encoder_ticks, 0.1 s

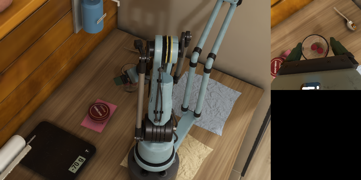R joints 62 13 162 28 60 134, 239 -261 52, 59 -25 -77, -39 -92 0, 94. Camera -280 694 1206, 30 -59 -75, -87 -50 4
2749,2200,3889,2363,2729,3571,94

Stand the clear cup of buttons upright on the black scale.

2748,2222,3911,2360,2732,3573,94
